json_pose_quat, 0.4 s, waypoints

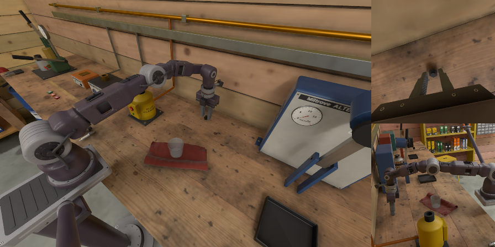R 697 -99 27, 9 0 -100, 0 -100 0, 31. Camera 172 -406 531, 55 48 -69, 66 -75 0
{"arm": {"position": [0.697, -0.099, 0.027], "rotation": [0.002, -0.999, 0.000, -0.046], "gripper": 0.031}}

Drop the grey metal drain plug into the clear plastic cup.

{"arm": {"rotation": [0.002, -0.999, -0.003, -0.045], "gripper": 0.026}}
